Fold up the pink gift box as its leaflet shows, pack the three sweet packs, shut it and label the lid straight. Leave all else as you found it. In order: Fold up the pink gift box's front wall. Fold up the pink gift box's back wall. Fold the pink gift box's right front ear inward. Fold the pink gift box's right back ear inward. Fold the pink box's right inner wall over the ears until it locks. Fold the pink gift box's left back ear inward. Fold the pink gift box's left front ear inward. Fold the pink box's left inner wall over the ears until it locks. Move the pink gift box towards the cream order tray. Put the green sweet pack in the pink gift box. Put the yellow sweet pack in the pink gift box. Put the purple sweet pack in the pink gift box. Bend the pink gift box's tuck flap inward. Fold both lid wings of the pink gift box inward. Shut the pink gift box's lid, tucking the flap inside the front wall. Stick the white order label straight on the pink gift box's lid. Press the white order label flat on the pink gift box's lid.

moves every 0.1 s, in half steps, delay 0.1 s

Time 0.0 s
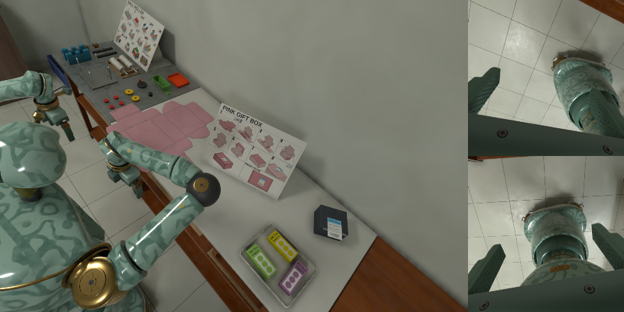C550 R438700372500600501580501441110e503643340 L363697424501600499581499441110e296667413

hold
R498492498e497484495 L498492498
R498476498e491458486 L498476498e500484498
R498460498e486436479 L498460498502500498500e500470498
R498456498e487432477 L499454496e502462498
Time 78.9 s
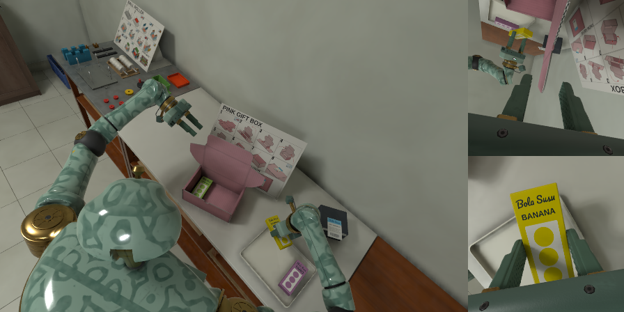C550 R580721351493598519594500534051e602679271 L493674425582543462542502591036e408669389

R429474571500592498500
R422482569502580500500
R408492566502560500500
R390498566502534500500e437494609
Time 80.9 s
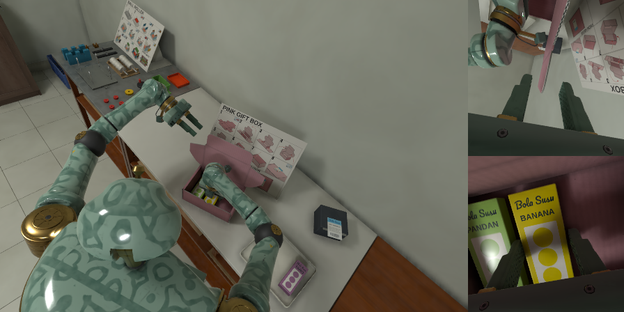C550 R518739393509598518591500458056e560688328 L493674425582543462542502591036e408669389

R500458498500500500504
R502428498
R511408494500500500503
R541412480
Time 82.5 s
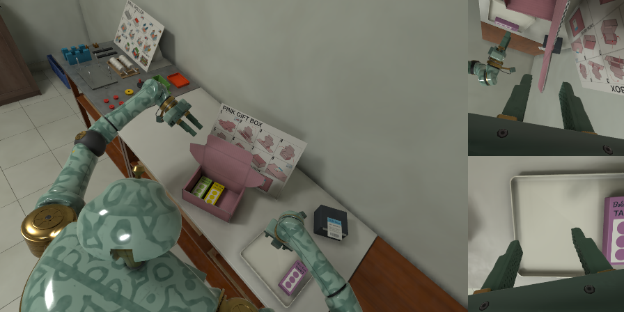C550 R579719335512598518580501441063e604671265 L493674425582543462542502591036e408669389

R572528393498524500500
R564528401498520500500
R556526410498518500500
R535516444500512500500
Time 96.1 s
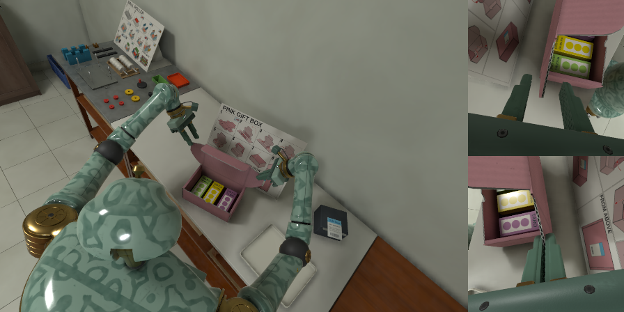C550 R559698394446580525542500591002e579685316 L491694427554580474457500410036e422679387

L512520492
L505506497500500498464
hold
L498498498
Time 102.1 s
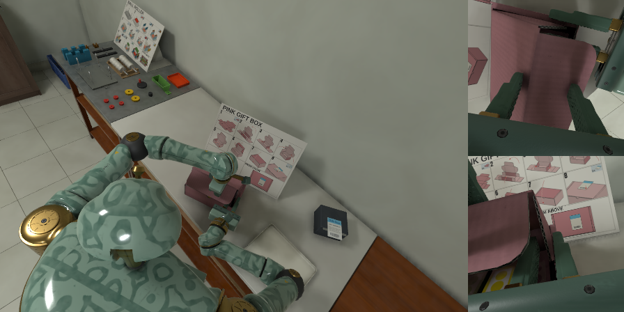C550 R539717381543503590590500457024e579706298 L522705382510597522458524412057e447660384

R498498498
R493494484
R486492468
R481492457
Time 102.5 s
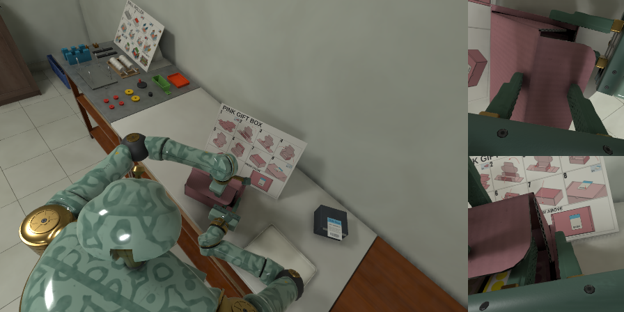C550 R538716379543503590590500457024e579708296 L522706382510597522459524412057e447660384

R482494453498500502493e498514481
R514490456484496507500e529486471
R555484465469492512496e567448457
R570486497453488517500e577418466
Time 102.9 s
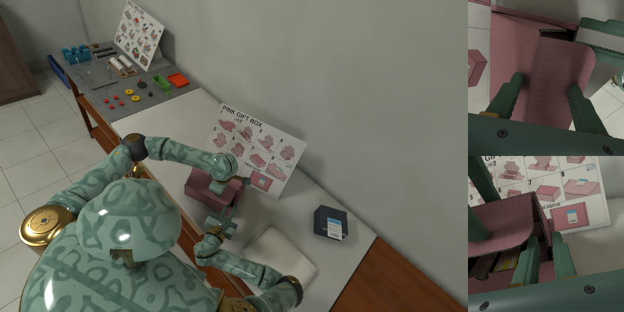C550 R539714370541512590591500459017e585705289 L522706382510597522459524412057e447660384

R565494528442486520506e568400488
R553498550432478520500
R545500559427470515511
R533500554429454507500
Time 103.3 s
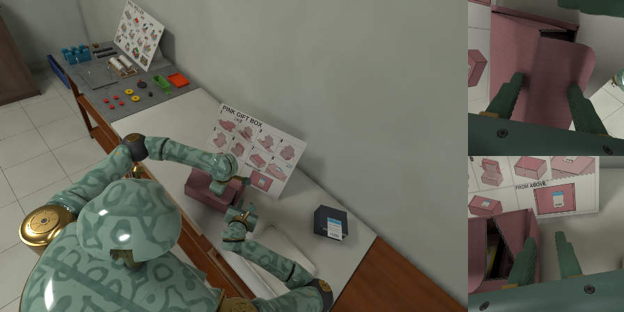C550 R552713376525553581596497472035e597683290 L522706382510597522459524412057e447660384

R522502542433442500510 L498500500
R513504527435432496500
R504506517439428497504
R494508507461422500500
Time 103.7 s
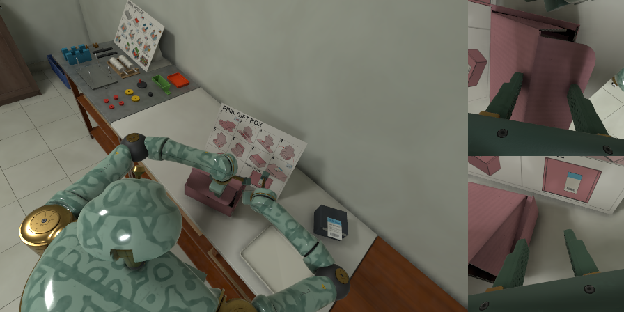C550 R557714385498586551598492517049e597669298 L522706382510597522459524412057e447660384

R485510501485416503504
R480514500497416505500
R476516499501422506503
R470514498501430506500
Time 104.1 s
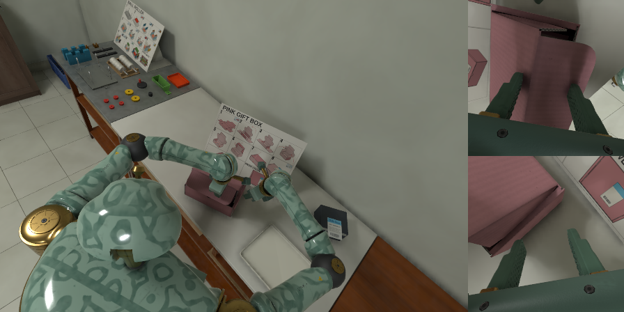C550 R554716386473591531573498569056e594672302 L522706382510597522459524412057e447660384

R469514493501436506500
R479508493499458504500
R491504496
hold
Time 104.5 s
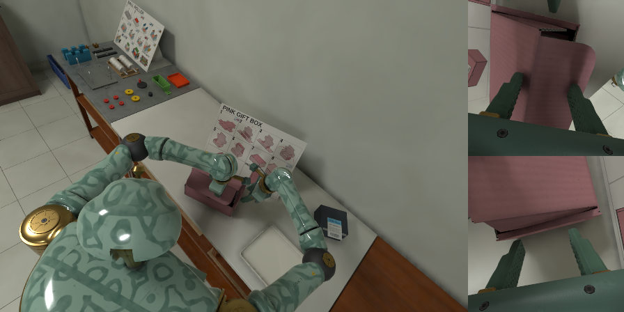C550 R549719385460590518542500591056e591675306 L522706382510597522459524412057e447660384

hold
R493512503500500500500
R486526507500498500500
R489530506 L498500502500498500500
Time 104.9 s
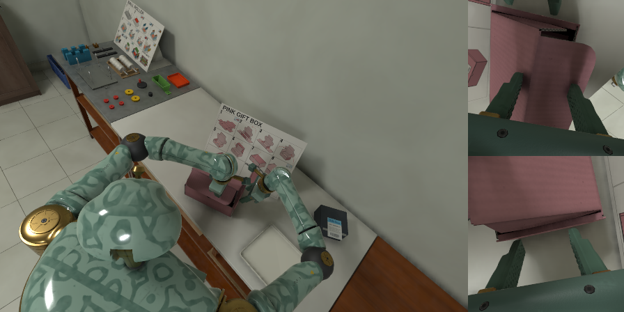C550 R547721386460590518542501591056e590676307 L522706382510597522459524412057e447660384

R493522503 L499502506
R498512500 L500508508500498500500
L504516511
L508526520
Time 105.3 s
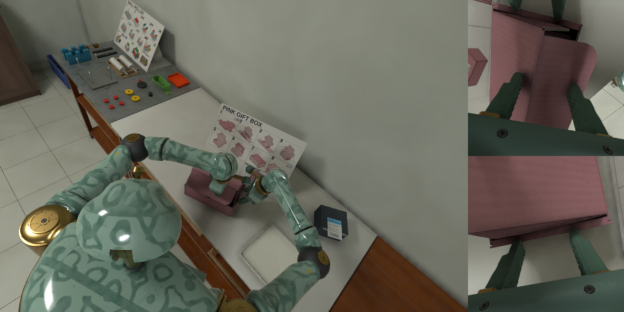C550 R547724386460590518542500591056e589678307 L522707384510597522460524412057e447661384

L514532530
L514526532
L513522527
L507522514
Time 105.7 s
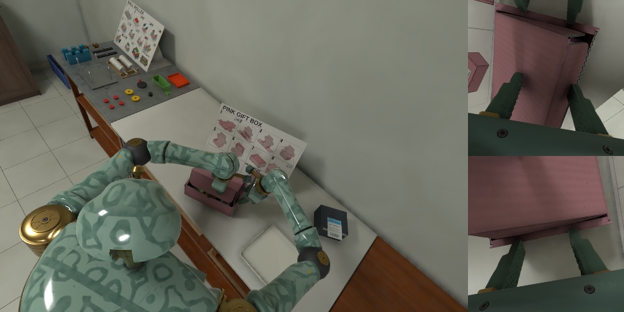C550 R547724386460590519542500591056e589678307 L525713389510597521460523411057e448665383

L500528498
L494534489
L491534484
L494522490
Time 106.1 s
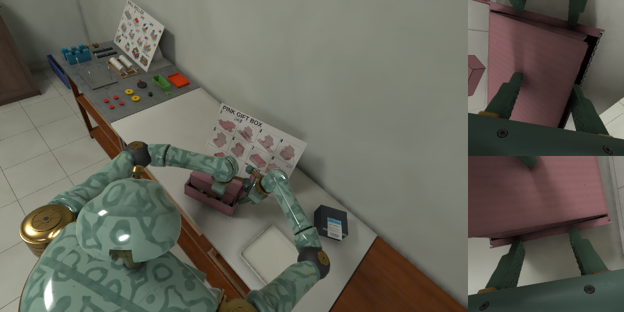C550 R547724386460590519542500591056e589678307 L525717388510597522460525412058e448668383

L497512495500500502496
L498504498
hold
hold
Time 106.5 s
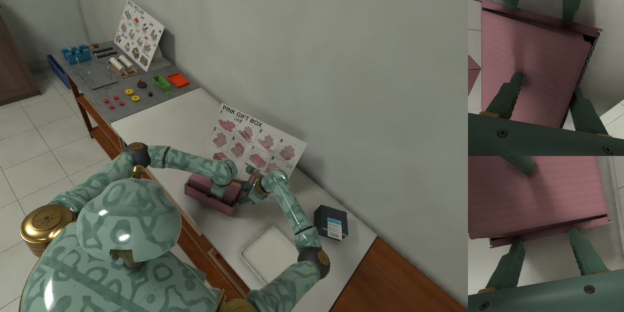C550 R547724386460590519541500591056e589678307 L524719388510597523461525412057e447670383

hold
L496502491498500500515
L494504482498500500529
L492508480
L494510482
L495516487
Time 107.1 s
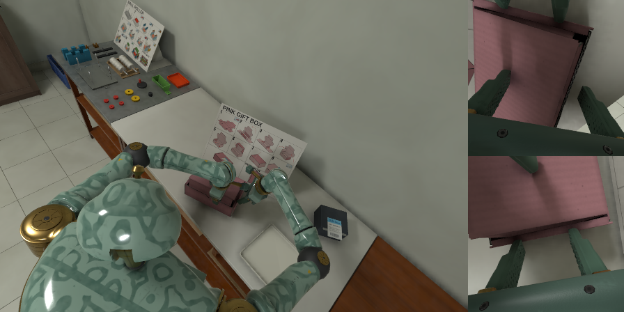C550 R547724386460590519541500591056e589678307 L523720385510597523461525412087e447670383

R500498498 L495522487498502502500
R509464496 L496526491
R520430492501500494490 L497528493
R528424492514504472500 L499524496
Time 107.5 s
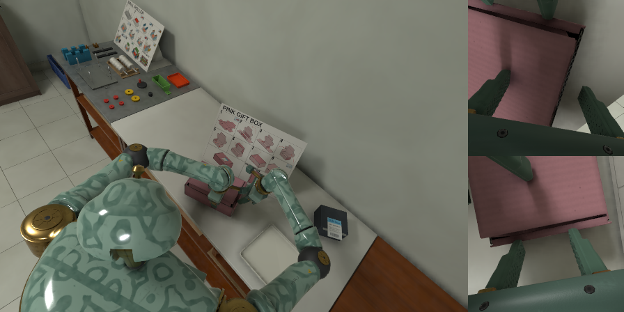C550 R548719386460590518542500591055e591674306 L522725383510597522460525412086e446673383

R532446493525508450493 L499520496
R539462492536512438500 L498516498
R545472489545516436495 L498512498
R552480487556520440500 L498512498
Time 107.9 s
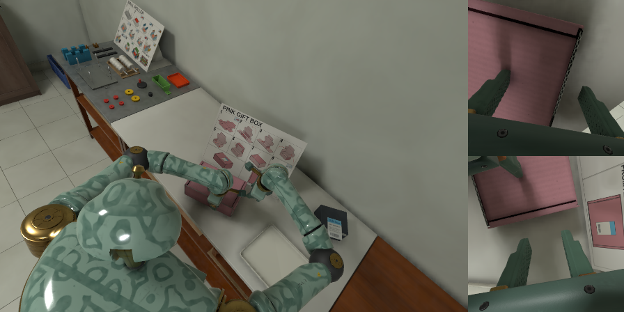C550 R555708384496592539542466584034e596667300 L522728383510597523460525412087e446675382

R556484486566520443496
R563486481573520444500
R573486475577518447500
R592488461569508458500
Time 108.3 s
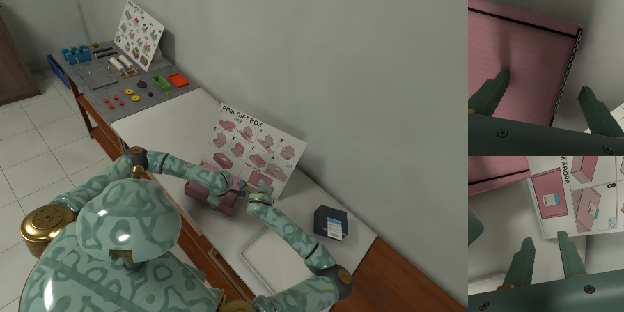C550 R566706381532564570531423556030e599672291 L522728383511596524460526412087e446675382

R611490450556498469500e527500367
R634492441548494476500e522474353
R643494437544492477500
R641498434535486481500
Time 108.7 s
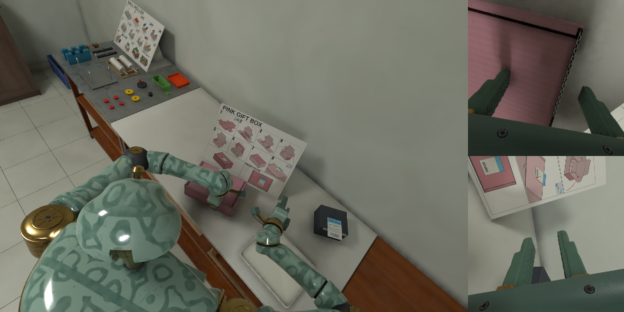C550 R592703370544515589509401513030e604673259 L522728383511596524460526412087e446675382

R632500439521482486500
R618504446505478495500
R611510450494474501500
R598512454489476504500
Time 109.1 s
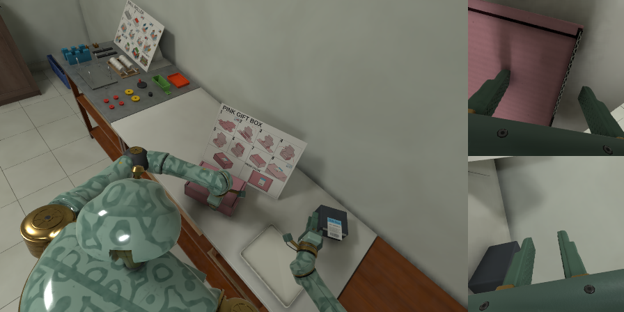C550 R618704357532502595500400501030e602665242 L522728383511596524460526412087e446675382

R587516459489478504500
R582518462489478504500
R584520463489478504500
R564518471491484504500
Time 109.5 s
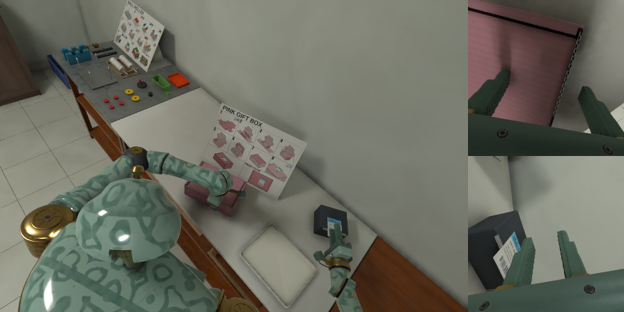C550 R638707348516510598502400510030e602664240 L522728383511596524460526412087e446675382

R530512486493492503500
hold
hold
hold
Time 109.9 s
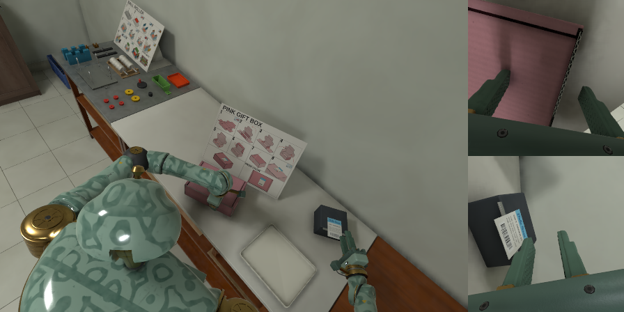C550 R644709345511514598502401514030e602664241 L522728383511596524460526412087e446675382

hold
hold
R500500502
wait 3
R498518498 L498482498
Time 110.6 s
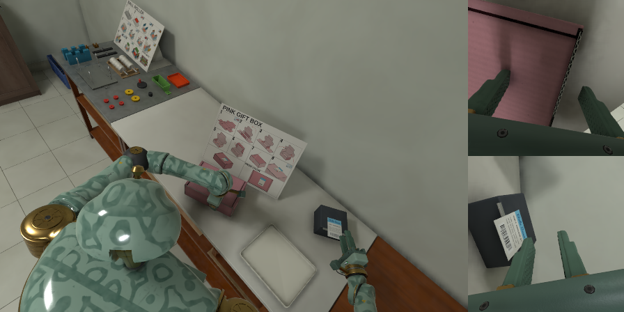C550 R644709345511514598502401514030e602664241 L522728383511596524460526412087e446675382

R495538495 L498456500495500503497e503478505
R493548496 L501446513496500499497
R492548498 L503458525497500497497
R495546505500502500500 L506464538497500497500
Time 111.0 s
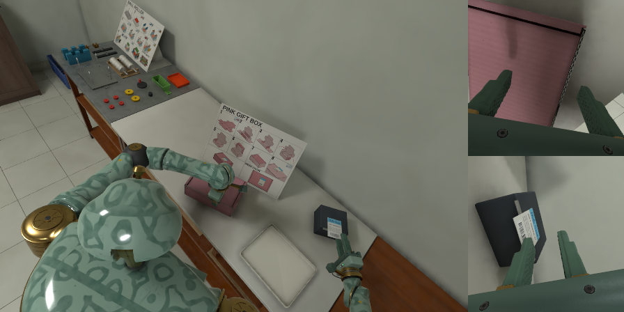C550 R643718345511514598503401513030e602668244 L523719385511597522460524411081e446671384

R499544514500502500497 L507464542495500495497
R505528526e505518536 L507462542
R505512532500500500497 L505462542497500495497
R505500524 L506464538497502495500
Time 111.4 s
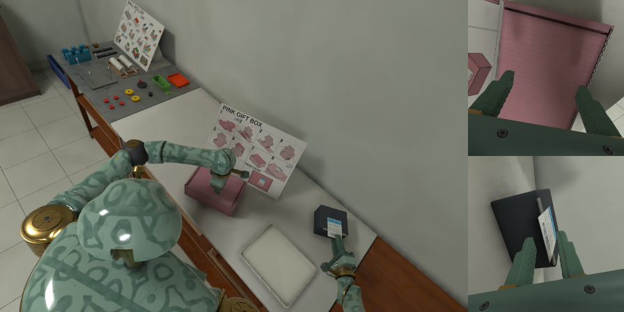C550 R643724350511513598503401513026e603672250 L524711394514597519461523411075e445667384

L505470534497502495497
L504480521
L501492506500500498497
hold
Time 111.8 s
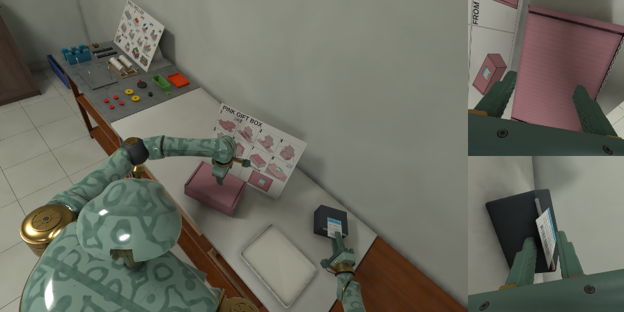C550 R644725351511513598503401513026e603672251 L525707399517597517461522411069e445666384

R498498500500500500497 L498500500500498500497
hold
R500498500500500500497 L500498498502500500497
hold
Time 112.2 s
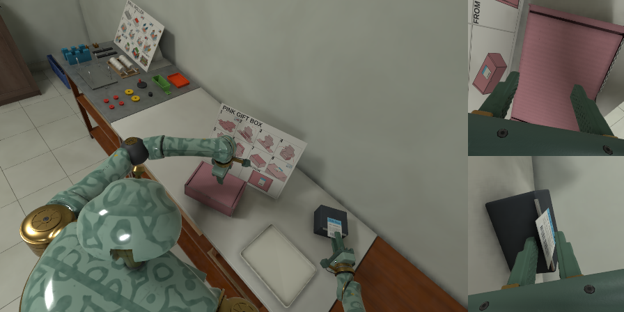C550 R644724351512514598503401513020e603672251 L525707399517597517461523411063e445665384

R500500498500500500497 L498500498500500500497
R498500498 L498500500
R498500500500500500497 L498500500500500500497
hold
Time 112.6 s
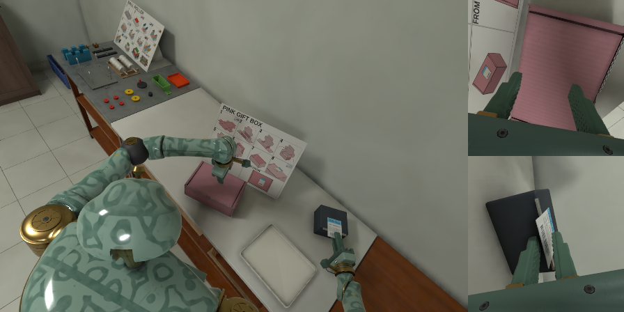C550 R644725351511514598503401513014e603672251 L525707399517597517461523411057e445665384

R500498500500500500497 L500500500500500500497
hold
R500498498500500500497 L498498500500500500497
L498498498
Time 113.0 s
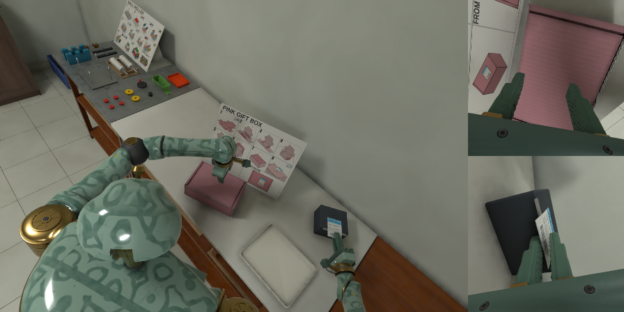C550 R644724351511514598503401513006e603672251 L525707399517597517461523411051e445665384

R498500500500500500497 L498498498500500500497
R498500500
L500500500500500500497
hold
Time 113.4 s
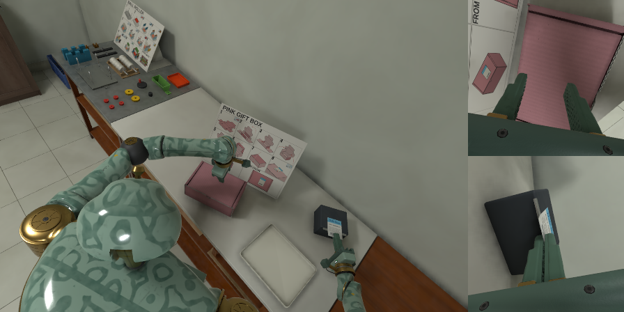C550 R644724351512513598503401513000e603672251 L525707399517597517461523411045e445665384

L500500500500500500497
hold
L500498500500500500497
hold
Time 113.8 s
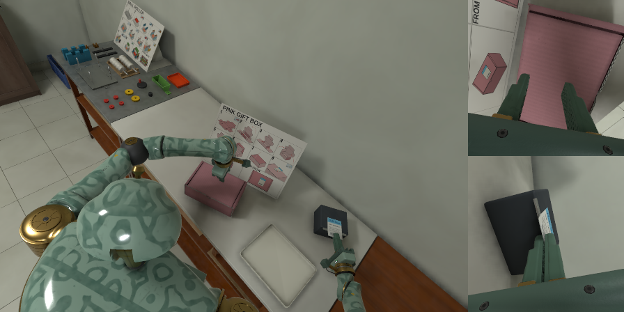C550 R644724351512513598503401513000e603672251 L525707399516597517461523411039e445665384

L500498500500500500497
hold
L498500500500500500497
hold
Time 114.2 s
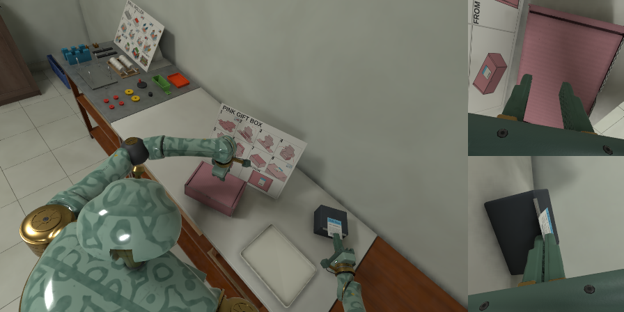C550 R644724351512513598503401513000e603672251 L525707399516597517461523411033e445665384

L500500498500500500497
hold
L500498500500500500497
hold
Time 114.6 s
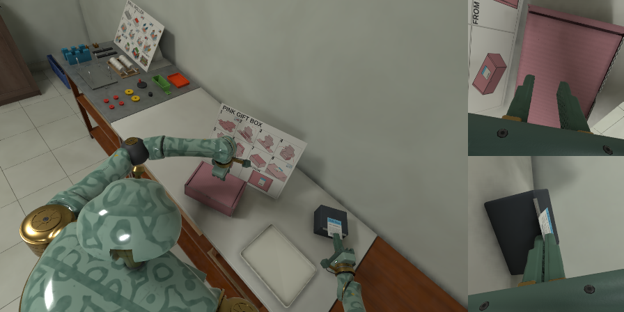C550 R644724351512513598503401513000e603672251 L525707399516597517461522411027e445665384

L498500500500500500497
hold
L500500500500500500497
L500498500
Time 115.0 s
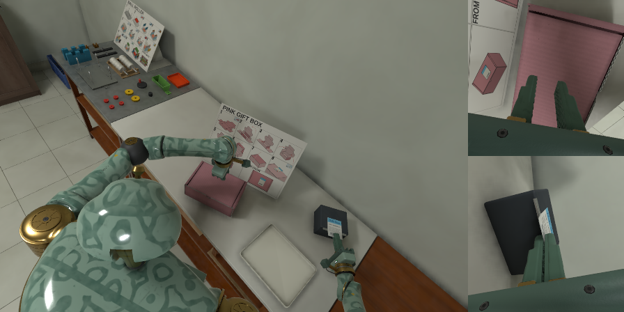C550 R644724351512513598503401513000e603672251 L525707399516597517461522411021e445665384

L500498498500500500497
hold
L500500500500500500497
hold
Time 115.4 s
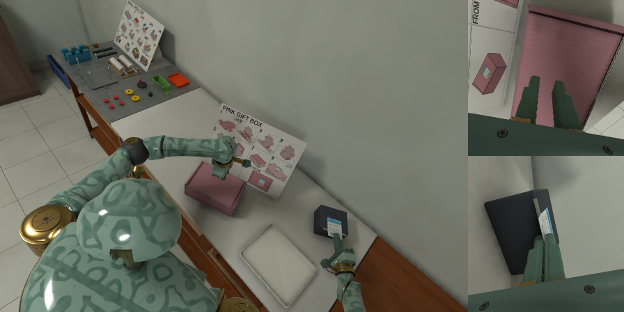C550 R644724351512513598503401513000e603672251 L525707399516597517461522411015e445665384

L498500500500500500497
hold
L500498500500500500497
hold
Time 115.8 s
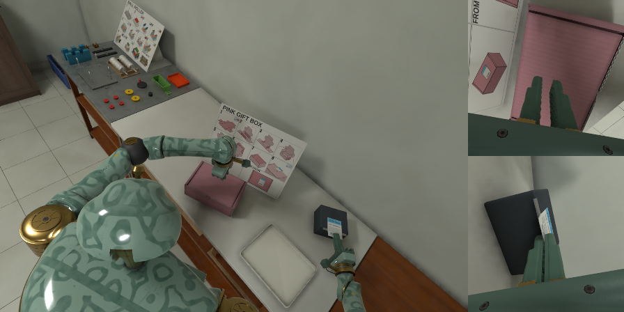C550 R644724351512513598503401513000e603672251 L525707399516597517461522411007e445665384

L500498498500500500497
hold
R498496500 L498500500
R498486500
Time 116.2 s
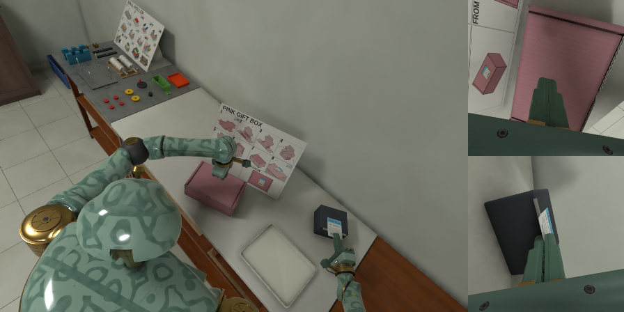C550 R644724351512513598503401513000e603672251 L525707399516597517461522411000e445665384

R498466500
R498446500
R489444504
R474462509
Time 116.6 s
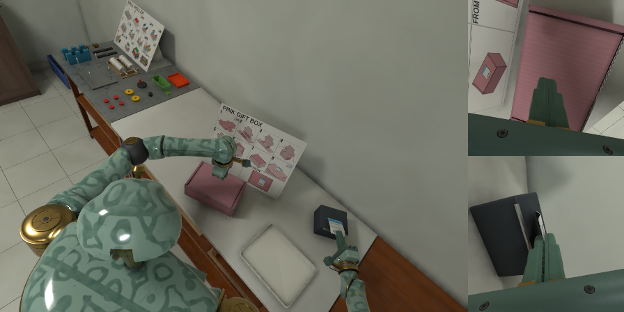C550 R643715351512514598503401514000e603668247 L525707399516597517461522411000e445665384

R451480518
R424488529
R400490538
R377490547
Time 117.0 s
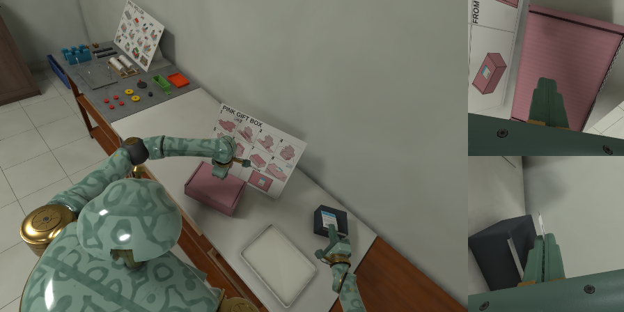C550 R631712356512514598503401513000e603666245 L525707399516597517461522411000e445665384

R362494552
R353496554
R353496554e507524553
R354498552498502500500e505530571
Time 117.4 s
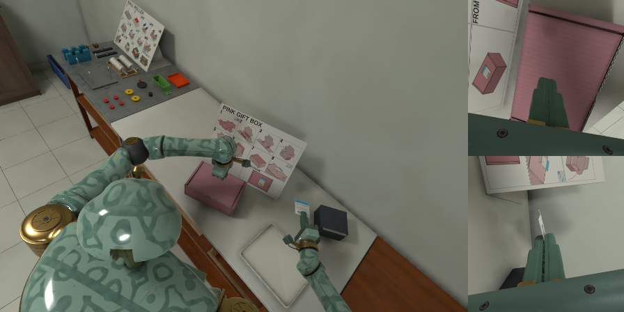C550 R598711368511513598503401513000e603671251 L525707399516597517461522411000e445665384

R356498551498504500500e500540584
R361502546498508500500e493548597
R368504541500510500500e481558606
R373502538500512500500e468566610
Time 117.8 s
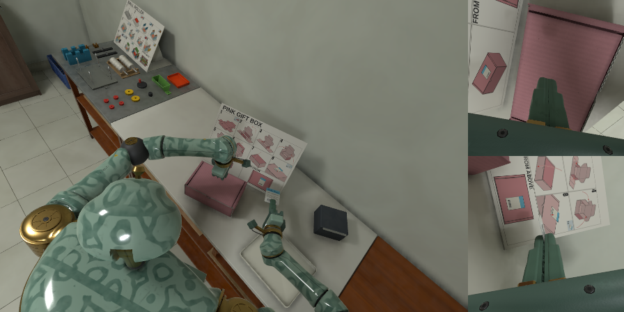C550 R569711378516514598504401513000e602680271 L525707399516597517461522411000e445665384

R376502533500512500500e452572608
R383502530500510498500e439574601
R387504529500510498500e429574593
R394504526500510500500e419570583
